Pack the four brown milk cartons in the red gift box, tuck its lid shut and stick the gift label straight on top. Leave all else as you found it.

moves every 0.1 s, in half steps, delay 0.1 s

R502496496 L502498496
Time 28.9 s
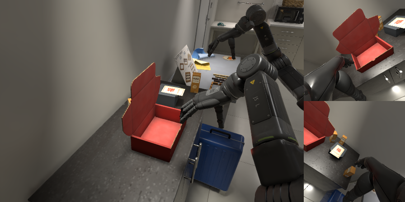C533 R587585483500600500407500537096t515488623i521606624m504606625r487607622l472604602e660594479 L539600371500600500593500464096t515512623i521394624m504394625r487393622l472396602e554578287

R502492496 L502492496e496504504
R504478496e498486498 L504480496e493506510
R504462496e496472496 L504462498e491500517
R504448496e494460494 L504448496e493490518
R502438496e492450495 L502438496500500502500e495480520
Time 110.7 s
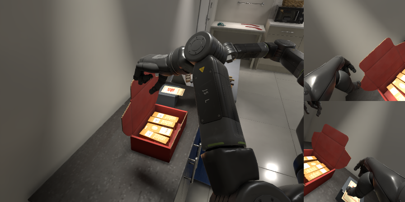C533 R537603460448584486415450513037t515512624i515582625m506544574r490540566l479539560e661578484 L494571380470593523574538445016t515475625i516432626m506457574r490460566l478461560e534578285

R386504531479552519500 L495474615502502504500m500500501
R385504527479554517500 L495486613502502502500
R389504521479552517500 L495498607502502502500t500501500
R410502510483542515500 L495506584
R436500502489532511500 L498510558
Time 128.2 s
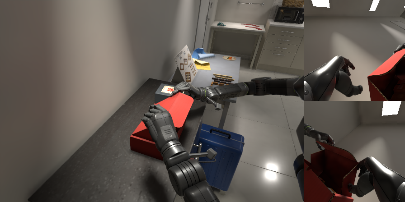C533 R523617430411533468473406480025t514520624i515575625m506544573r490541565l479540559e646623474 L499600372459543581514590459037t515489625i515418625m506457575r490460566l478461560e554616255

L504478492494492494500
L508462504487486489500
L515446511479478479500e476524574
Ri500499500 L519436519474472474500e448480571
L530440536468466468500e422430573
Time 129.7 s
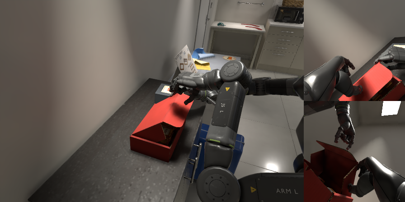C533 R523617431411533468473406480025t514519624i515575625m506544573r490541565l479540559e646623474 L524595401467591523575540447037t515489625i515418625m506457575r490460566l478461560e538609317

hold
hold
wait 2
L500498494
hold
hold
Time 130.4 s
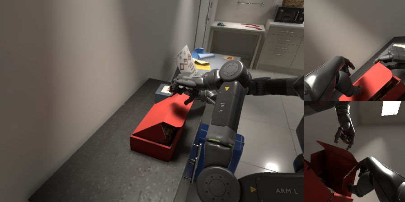C533 R523617431411533468473406480025t514519624i515575625m506544573r490541565l479540559e646623474 L524595401467592523575540447037t515489625i515418625m506457575r490460566l478461560e538609317

hold
L500516498502500502500
L498534498504500506500
L498546496506500508500
L500544496506500508500
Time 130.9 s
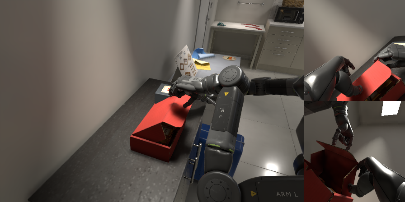C533 R523617431411533468473406480025t514519624i515575625m506544573r490541565l479540559e646623474 L523599401465590525574543448037t515489625i515418625m506457575r490460566l478461560e539612316

L500544496507500510500
L498544498507500510500
Rt502494501i500507500 L492544500507500510500e510530471
R500496498i500506500m500500502r500500502l500499501 L486542503506500508500t500501500e508526473
R502498504t502493500i500506500 L482542505
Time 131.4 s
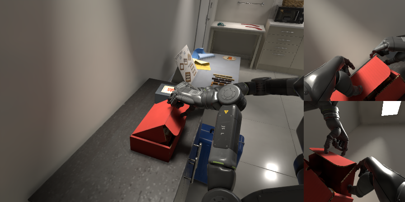C533 R523617431411533468473406480031t514515624i515578625m506544573r490541565l479540559e646623474 L522610402458586529570551450037t515489625i515418625m506457575r490460566l478461560e542621309

R505498510t502496500m500500501 L478542505500500500500
R507496516 L480542505493500490500t500498500
R509492519t500501500 L482540505487500483500t499497500
R512484527t499502500 L486532505482500473500
R514472535 L490522505478500469500t499495500
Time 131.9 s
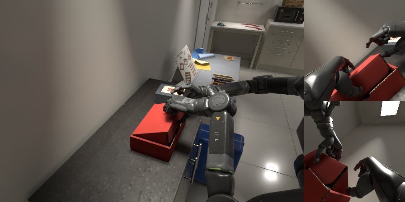C533 R525616434411532468473406480038t516510624i515582625m506544574r490541566l479539560e647621475 L519620403465590525573543448040t516492624i515418625m506457575r490460566l478461560e543624308

R519454541 L496516500476500467500
R519438543 L502512498478500471500t499494500
R516438537 L504508496487500481500i500506500m500500499
R512448527 L502508496493500490500t500491500i501511500m500500498r500500498l500500498
R507470514 Li501511500m500500497r500500497
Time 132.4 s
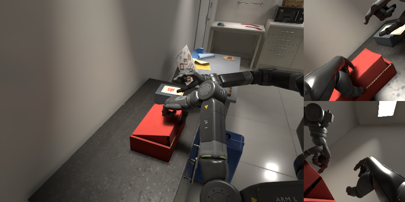C533 R529605444411532468473406480036t515511625i515582625m506544574r490541566l479539560e652611480 L519623403485598511580519443041t515492624i514415625m506457574r490460566l478461560e542619315

R504486502 L500504496t500490500i501512500m500500497l501500497
Lt500489499i501513499m500500497r500499498l501499498
Lt500488499i502514499r500499498l500499498
R500498498 Lt500487499i502515499m500500498
Lt500486499i502516499r499500498l500500499
Lt500484499i502517499m500500498l500500499
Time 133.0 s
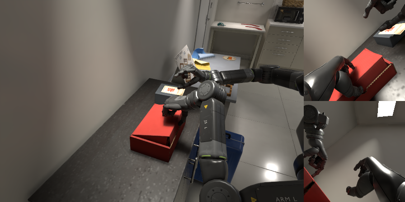C533 R530602446411532468473406480036t515511625i515582625m506544574r490541566l479539560e654608481 L519623403485598511580519443040t516491624i515416625m506457569r490459562l478460556e542619315

R500498496 Lt500483498i502518498r500499498l500500498
R498496494 Lt500482498i502519498m500499498r500499498
Lt500481498i502520497m500499498r500499498l501499498
Lt500481498i502521497m500499497r500499498
R502498498 Lt500486499i502517499r500499498l500499498
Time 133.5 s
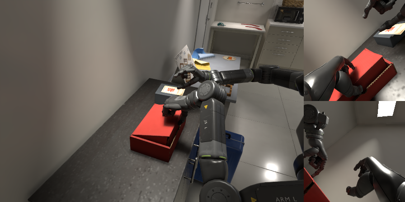C533 R529602445411532468473406480036t515511625i515582625m506544574r490541566l479539560e653608481 L519623403484598511580519443037t516489624i515418625m506456566r490458559l479459553e542619315

Lt500491499i501513499m500500498r500499498
Lt500494500i501510500
L508508494t500495500i501509500
L515512491498500498500t500497500i501504500m500501504r500501502l500500501
L523516487t499500500i501500500m500501509r500502507l501502506
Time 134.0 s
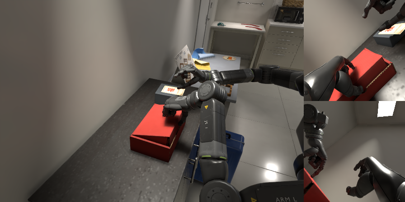C533 R529602445411532468473406480036t515511625i515582625m506544574r490541566l479539560e653608481 L520623403485598511580519443040t516490625i515416626m507455564r490457557l478459552e542620315

L525518486500500500500t499502500i500499500m500501509r500501505l500502504
L523520489502500502500i500499500m500500506
L517520491r500500502l500500502
L513522491500500502500e503510486
L512522493500500502500i501506500r500500502
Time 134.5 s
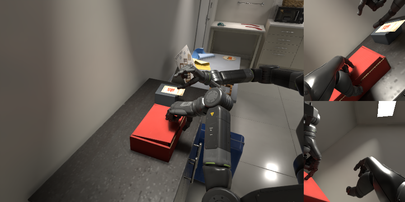C533 R529602445411532468473406480036t515511625i515582625m506544574r490541566l479539560e653608481 L524628401483598513580521444043t515491625i514410625m507457574r490459563l478461557e543624312

L508518494i501507500r500500502l501500502
L506510496
Li501506501r500501501
Lr500501501
Li501506501
L502502498i501506500
Li501506500
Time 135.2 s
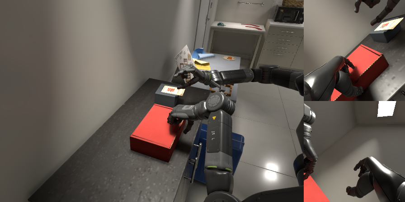C533 R529602445411532468473406480036t515511625i515582625m506544574r490541566l479539560e653608481 L525630400481597513580523444042t515491625i515413626m507457574r490460566l479461559e544625310

Rt500499500i500502500 Li501506500
Rt500494501i502508501m499501511
Rt500486501i505516501m498510532
Rt501484499i506516499m499539546
Rt500484498i506514498m501559536
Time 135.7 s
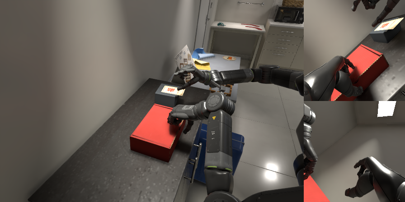C533 R529602445411532468473406480056t515501626i519595627m505548599r490541566l479539560e653608481 L525630401481597513580523444041t515491625i515415626m507457574r490460566l479461559e544625310

Rt500489498m502550516
Ri502504499m501524502
Ri501501500m500508499
hold
R508504504500508498500t500505501i500491501m500495499 L502492496t500497500i500506500
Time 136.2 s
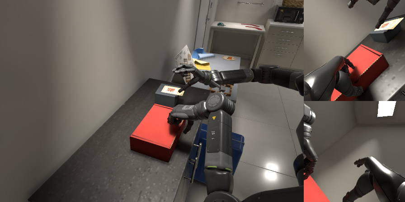C533 R529602445411532468473406480096t515488623i524606624m506605626r490541566l479539560e653608481 L525630401481597513580523444041t515491625i515415626m507457574r490460566l479461559e544625310

R523516515498520496500t500511501i500488501m500489500 L502476496i500505500
R535526522496528494500t500515501i500488500m500488500e553552483 L496468494502504500500i500504500
R539528520496528494500t500513500i500489500m500487500e555564475 L487470489504512502500t500497500i500505500
R535526514498526494500t500513500i500488500m500488500 L477480481504516504500
R529526508500522494500t500513500i500488500m500488500 L471482478504518504500t500497500i500505500
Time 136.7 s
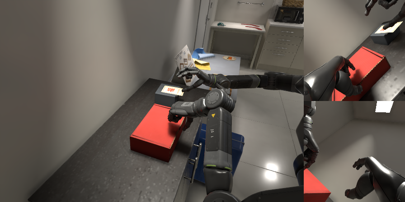C533 R536607450408535483466407488069t515505624i524588625m506589625r490541566l479539560e662616478 L524626400482597515577524440034t515488625i515422626m507457574r490460566l479461559e543623309

R533530514498524494500t500513500i500488500m500488500e523656388 L464482472506522504500t500496500i500505500
R544540527498532494500t500511500i500488500m500488500e519668349 L446474461510534505500t500496500i500506500
R553552541496540492500t500509500i500493500m500489500e516646333 L429468450512546507500t500496500i500506500
R551560545495546490500t500503500i500495500m500495500 L412460439517554509500t500495500i500506500
R543564545495550490500t500502500i500497500m500496500 L402456434519560509500t500495500i500506500
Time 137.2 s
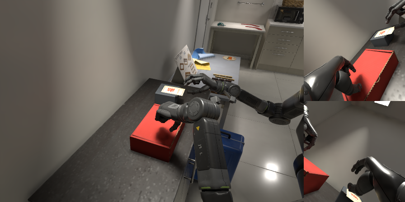C533 R545618457409541505459409500034t515522624i524571625m506571625r490541566l479539560e668651450 L511620392483595526557531424024t515482625i515430626m507457574r490460566l479461559e541621294

R531556542495544490500t500499500i500499500m500499500 L394456434519560509500t500495500i500506500
R516540533496536492500t500505499i500498499m500497499r500500499 L394456436519556509500t500494500i500506500
R505522522498522496500t500503500i500499500m500499500e476518443 L413464449516546507500t500494500i500506500
R501508510t500504500i500498500m500498500 L438470464512534507500t500494500i501506500
Rt500499500i500501500m500501500 L469482482506520506500t500494500i501507500
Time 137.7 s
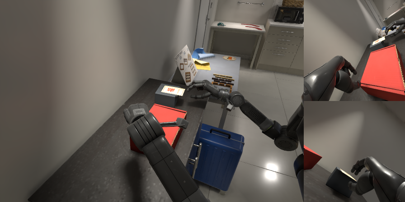C533 R551629466417547529456412516027t515526624i524568625m506568625r490541566l479539560e664665420 L488611378493589545516545412011t515474625i515440626m507457574r490460566l479461559e539613283

R502496502500500500500t500499500i500501500 L490490495t500494500i501507500
Rt500499500 Lt500494499i501507499
Lt500494499
L502498498t500495500
Lt501496500i499498501
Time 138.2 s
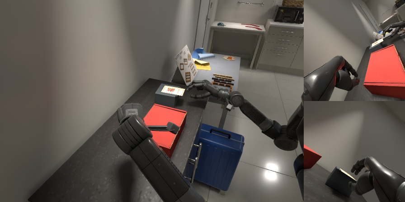C533 R551629466417547529456412516029t515525624i524569625m506569625r490540566l479539560e664665421 L485609376494588547510547412000t515465624i517450625m507457574r490460566l479461559e538612286

Lt520489498i498476504m499500511r500501503
Lt541475487i500444498m498480541r499495528l500501510
Lt545460472i507423479m497430548r494459552l494486536
Lt526452460i509438471m498398516r490414538l484446541
Lt499457462i509467477m500419488r492407502l479421513
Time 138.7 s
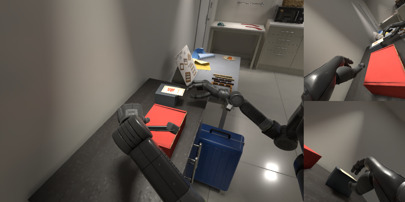C533 R551629466417547529456412516029t515525624i524569625m506569625r490540566l479539560e664665420 L485609376494588547511547412021t564431605i519380617m504411627r485438613l477455587e538612286

Lt491475477i505490490r499438478l487438491
Lt492490492i502500500m501492493l495474487
Lt498504504i496515513m500515510r502498498
Lt495518512i491548526m499558518r502538520l501513508
Lt486532513i491575522m501593490r505585508l509550512
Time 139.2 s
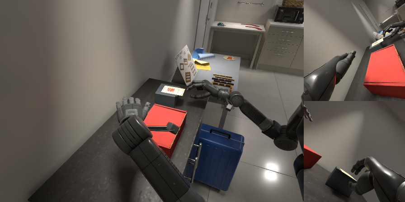C533 R551629466417547529456412516029t515525624i524569625m506569625r490540566l479539560e664665420 L485609376494588547510547412019t558401579i523371611m504364616r482361603l458384591e538612286

Lt474542503i497573507m502580457r507590470l518573485
Lt470540494i501543498m501540455r506556447l516558460
Lt480526495i501514497m500510477r503517465l513523461
Lt491511496i500504499m501502493
Lt497502497m501500495r500500495l500500494
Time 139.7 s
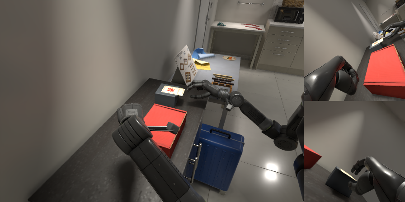C533 R551629466417547529456412516029t515525624i524569625m506569625r490540566l479539560e664665421 L485609376494588547511547412000t525454584i517449625m505457579r490460571l478461563e538612286

R496498502t500503500i500497500m500497500 Lt498501498r500500495l500500498
R480498507i500499500m500499500
R467498512t500500501 Lt499501498
R463496512t500501500i500499500m501500500 Lt499500498
R467498512t501508498i500496499m500496499r500500499l500501499 Lt499500499
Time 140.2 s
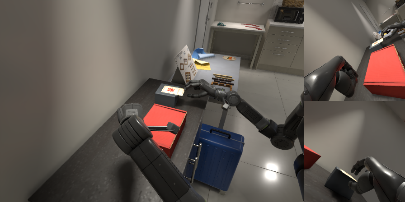C533 R546629468417547529455412516026t515527625i524567625m506567625r490540566l479539560e660664422 L485609376494588547511547412000t522456581i517452625m507456575r490460566l478461560e538612286

R471498510t500501499i500501500m500501500r500500501l500501500
R478496507t500506499i500498500m500498500r500500499
R488496505t500510498i499496499m500496499r500500497l500500498
Rt501515496i499493498m500493498
Rt500493502i500501501m500501501r500500502l500499501
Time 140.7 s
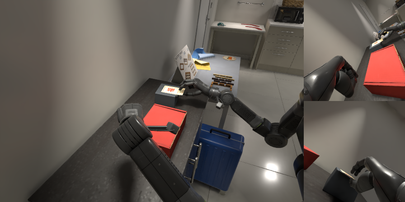C533 R540629470417547529455412516010t516538622i523563624m506563624r490541564l479540558e654664424 L485609376494588547510547412000t521456580i517452625m507456575r490460566l478461560e538612286

Rt499494503i501500502m500500502
Rt499496503m500498502
Ri500495500m500496500
Rt500505500i500494500m500494500
Rt500506500i500494500m500495500
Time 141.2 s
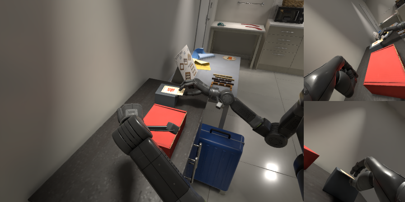C533 R540629470417547529456412516009t515535625i524560626m506560625r490540566l478539560e654664424 L485609376494588547511547412000t521456580i517452625m507456575r490460566l478461560e538612286

Ri500494500m500495500
Rt500505500i500493500m500494500
Rt500503499i500497499m500499499
Rt501510496i499495497m500497497r500500498l500501499
Rt501517493i498493496m499494496r500500497l501500497
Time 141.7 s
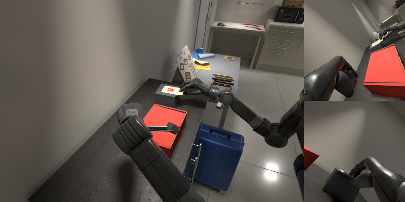C533 R540629470417547529456412516000t515540625i524554626m506554625r490540566l478539560e654664424 L485609376494588547511547412000t521456580i517452625m507456575r490460566l478461560e538612286

Rt502517493i497491496m499492496l501501497
Rr500500497
Rr500500497l501500497
Rl500500498
Rr500500497l500500498
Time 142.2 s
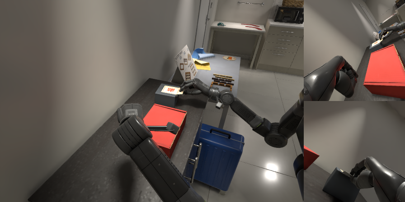C533 R540629470417547529456412516000t515543624i523554625m506554625r490540561l479539555e654664424 L485609376494588547511547412000t521456580i517452625m507456575r490460566l478461560e538612286

Rl500500498
R500490500r500501497l500501498
R496478502
R494466502e481494515
R494462502t502514495r499501498l500501499e481492519
